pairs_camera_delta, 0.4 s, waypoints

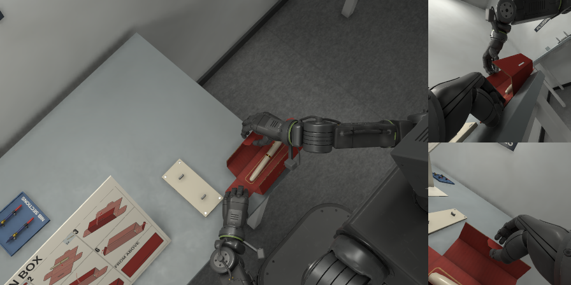R 94 -10 1457, -36 31 88, -77 -63 -10, 19, tips 13 23 104, 18 55 105, 3 55 105, -10 55 102, -23 57 91. L 81 132 1496, 19 -43 88, -4 89 45, 0, tips 17 -37 67, 14 -43 105, 5 -37 62, -9 -34 56, -19 -33 50. Base. Camera 1467, -1 -32 -95

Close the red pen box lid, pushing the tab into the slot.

R: position x=+0 y=-6 z=-19 rotation rx=-0.2 ry=+0.4 rz=+0.0 grip=+1 thumb thumb_x=+0 thumb_y=+0 thumb_z=+0 index index_x=+0 index_y=+0 index_z=+0 middle middle_x=+0 middle_y=+0 middle_z=+0 ring ring_x=+0 ring_y=+0 ring_z=+0 little little_x=+0 little_y=+0 little_z=+0 | L: position x=+1 y=+0 z=+3 rotation rx=-0.3 ry=+0.0 rz=+0.1 index index_x=+0 index_y=+1 index_z=-1 middle middle_x=+0 middle_y=+0 middle_z=+0 ring ring_x=+0 ring_y=+0 ring_z=+0 little little_x=+0 little_y=+0 little_z=+0 | base forward=+0 left=+0 turn_left=+0.0
